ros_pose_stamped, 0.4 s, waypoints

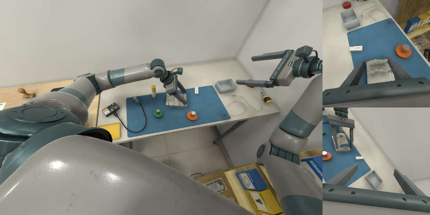R 704 -125 245, 41 67 -62, 90 -18 40, 128. L 586 110 43, 25 -57 -79, -92 -40 0, 81. Camera 118 32 621, 48 25 -84, 45 -89 0
right_pose: {position: {x: 0.7043, y: -0.1252, z: 0.2448}, orientation: {x: -0.641, y: -0.631, z: -0.423, w: 0.106}}
right_gripper: {position: 0.1280}
left_pose: {position: {x: 0.5863, y: 0.1104, z: 0.0432}, orientation: {x: 0.792, y: -0.517, z: 0.273, w: 0.180}}
left_gripper: {position: 0.0811}

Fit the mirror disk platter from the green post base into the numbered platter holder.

right_pose: {position: {x: 0.7043, y: -0.1249, z: 0.2449}, orientation: {x: -0.641, y: -0.631, z: -0.424, w: 0.106}}
left_pose: {position: {x: 0.5790, y: 0.1266, z: 0.0987}, orientation: {x: 0.790, y: -0.519, z: 0.272, w: 0.181}}
left_gripper: {position: 0.0871}
